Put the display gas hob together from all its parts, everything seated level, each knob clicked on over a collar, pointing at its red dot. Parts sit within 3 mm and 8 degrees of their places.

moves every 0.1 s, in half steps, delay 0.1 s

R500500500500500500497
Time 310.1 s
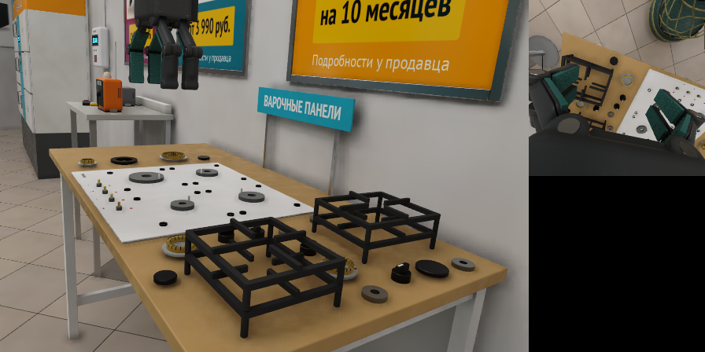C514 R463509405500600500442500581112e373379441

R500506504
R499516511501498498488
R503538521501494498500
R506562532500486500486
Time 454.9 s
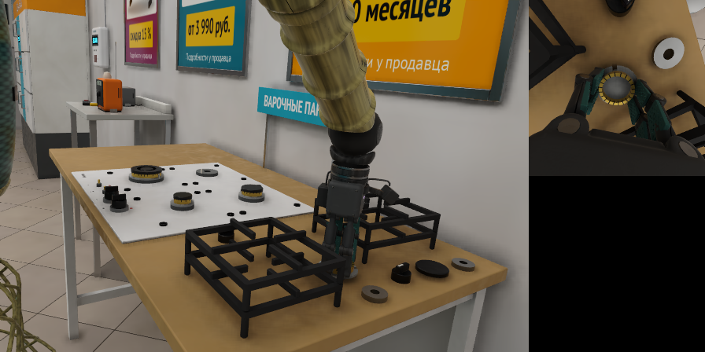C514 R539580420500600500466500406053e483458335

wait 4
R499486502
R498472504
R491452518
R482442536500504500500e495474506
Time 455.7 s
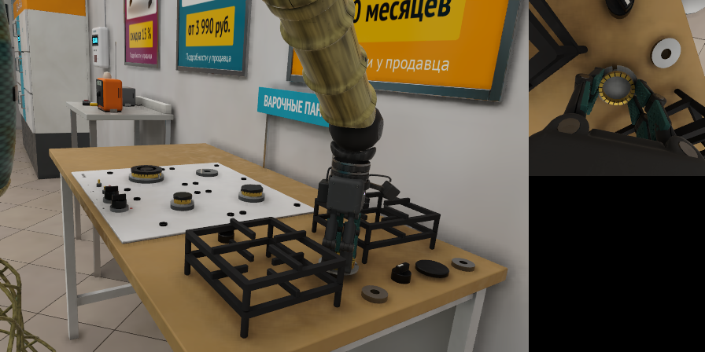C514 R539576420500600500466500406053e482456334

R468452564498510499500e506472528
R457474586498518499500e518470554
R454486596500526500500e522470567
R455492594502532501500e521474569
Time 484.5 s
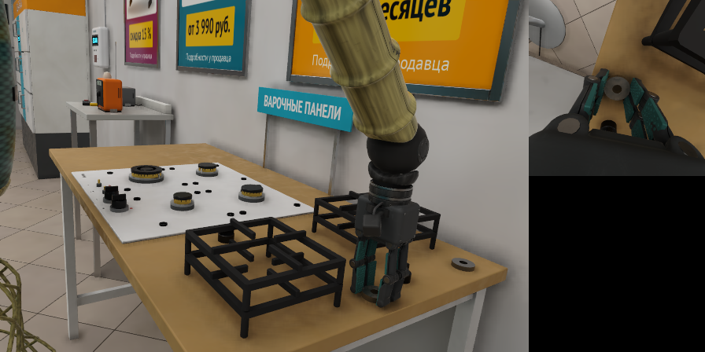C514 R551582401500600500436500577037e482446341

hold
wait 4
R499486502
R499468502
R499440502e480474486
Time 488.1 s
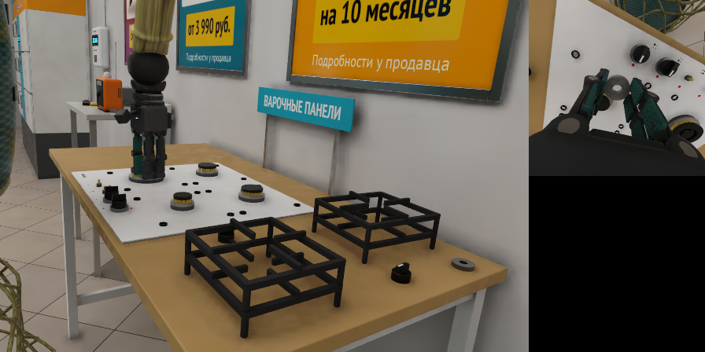C514 R433561487501600500436501577037e454397434

R412512568e450504596
R412516568e447510597
R413520566e444514593
R423526560e446518589
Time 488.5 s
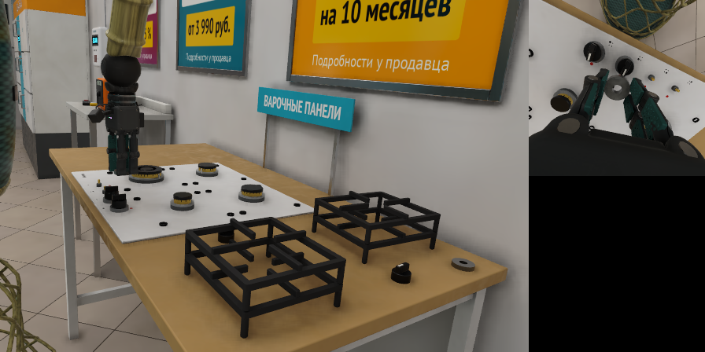C514 R411565503501600500436501577037e441398456

R436532551e453524580
R455532536e479530556
R473530522e505534534
R487524512e516528521
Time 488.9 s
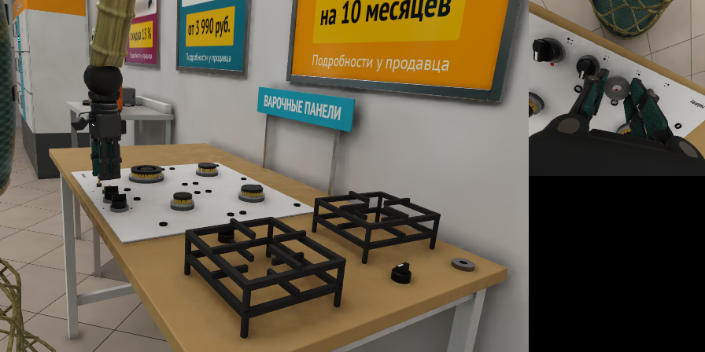C514 R403571509500600500436500577037e436405469

R495518506e516522513
R496512503500500500500e518518504
R497508501e518516500
hold
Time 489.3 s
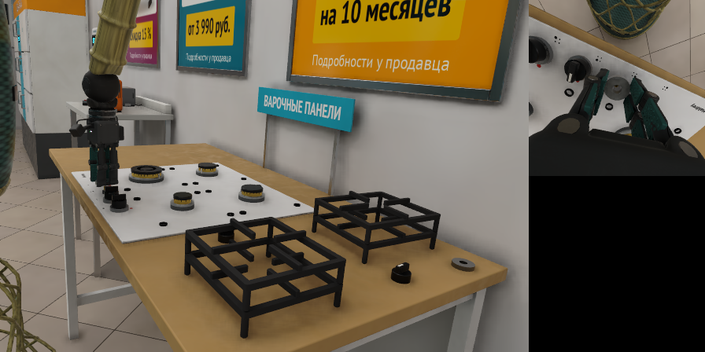C514 R402574510500600500436500577037e440409471

R502500501
hold
hold
hold
hold
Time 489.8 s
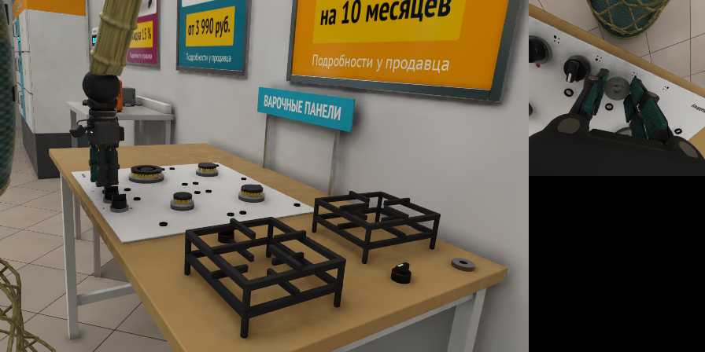C514 R402574510500600500436500577037e440409471

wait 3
R499500497
hold
R501500498
hold
R500500500
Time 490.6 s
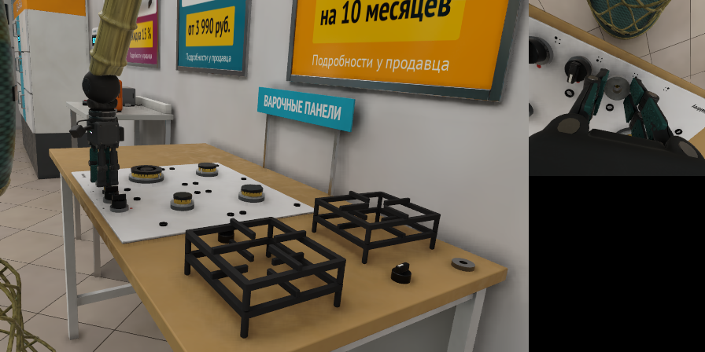C514 R402574510500600500436500577037e440409471

hold
R499504502e513510500
R501506503e524518496
R504508502e526520497
R502510501e523520498
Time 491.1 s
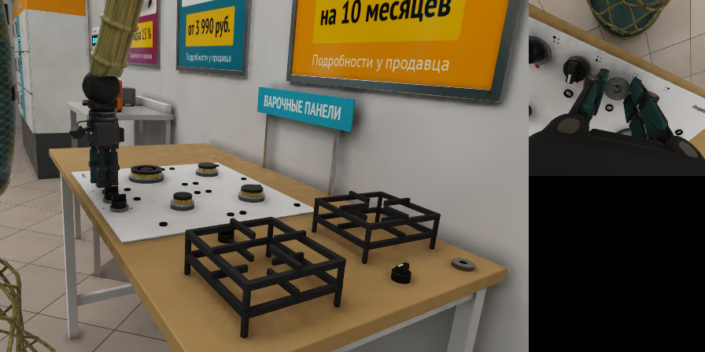C514 R402575510500600500436500577037e444412470

R498510499e521520499
R498510499e523522498
R500510500e524522496
R500512500e523522498
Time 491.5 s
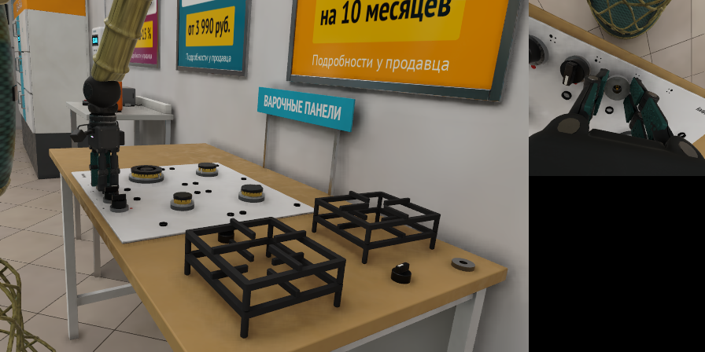C514 R402578510500600500436500577037e449417470

R500510500e513516502
R500508500
R498510499
R498508499
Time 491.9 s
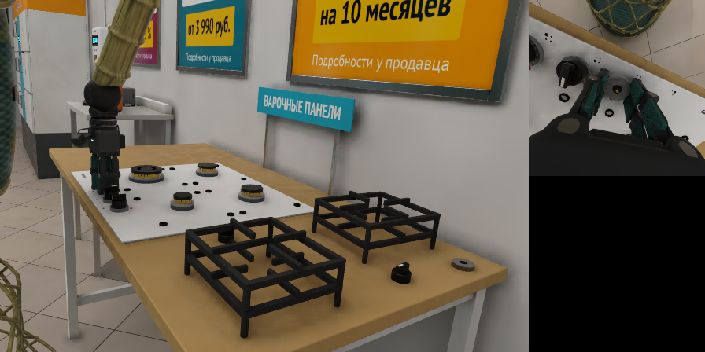C514 R402580510500600500436500577037e451419471

R500504500
R500500500
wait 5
R500500500500500500514
hold
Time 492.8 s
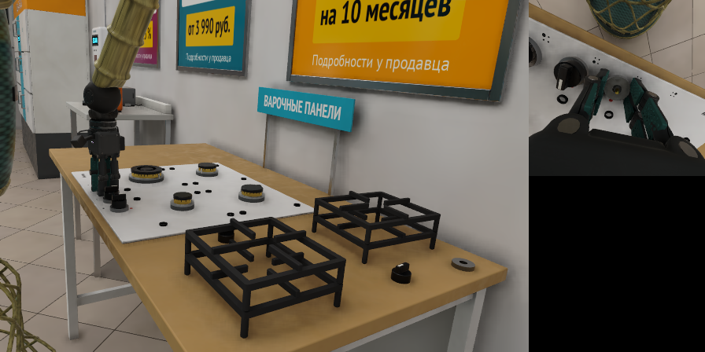C514 R402580510500600500436500577038e450419471

hold
hold
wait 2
R500488500
R502472501
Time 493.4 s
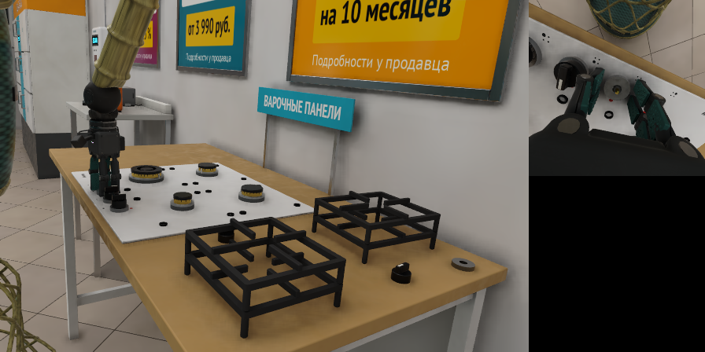C514 R402579510500600500436500577051e450419470

R509450496
R522436491e526466430
R555444480e546474413
R583464468e557488403
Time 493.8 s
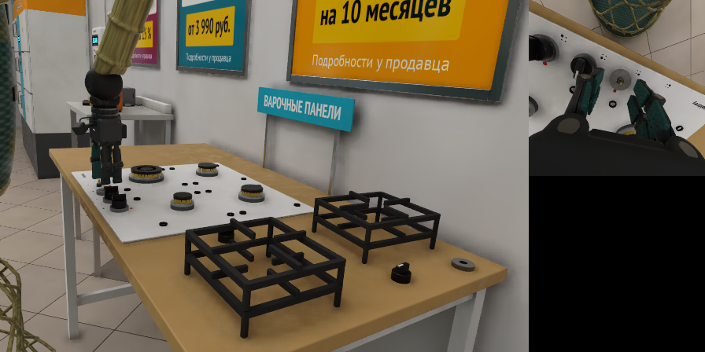C514 R406569509500600500436500577051e456412456

R598478464e558496402
R599484462e553502403
R599486462e547504405
R599490462e543508410
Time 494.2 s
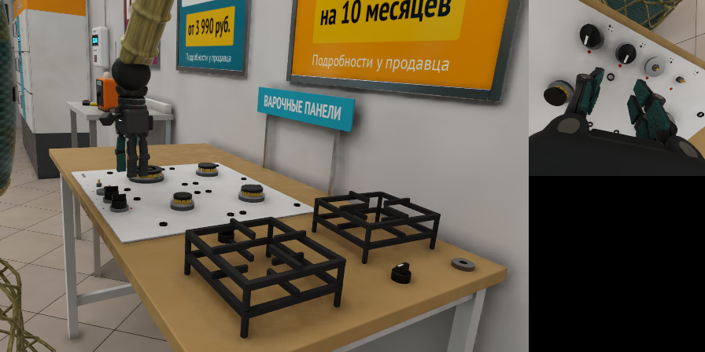C514 R428564501500600500436499577051e468412434

R599492462e538510411
R599492462e533512411
R599492462e530514414
R601490463e526516417
